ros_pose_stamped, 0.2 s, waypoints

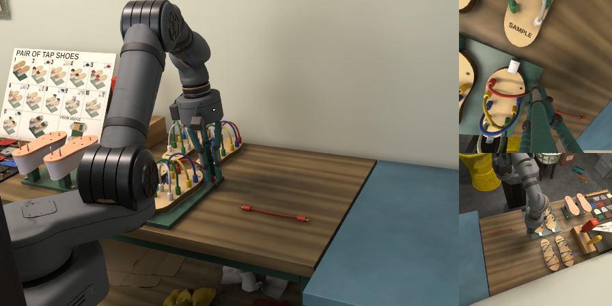R 601 -40 40, 2 -10 -99, 91 -40 6, 14. Base. Camera -460 -629 598, 82 42 -39, 43 -90 -6
pose: {position: {x: 0.6008, y: -0.0404, z: 0.0398}, orientation: {x: 0.837, y: 0.544, z: -0.019, w: 0.050}}
gripper: {position: 0.0138}
base: {forward: 0.0000, left: 0.0000, turn_left: 0.000}

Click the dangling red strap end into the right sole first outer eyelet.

pose: {position: {x: 0.6004, y: -0.0391, z: 0.0558}, orientation: {x: 0.839, y: 0.545, z: 0.010, w: -0.009}}
gripper: {position: 0.0000}
base: {forward: 0.0000, left: 0.0001, turn_left: 0.000}
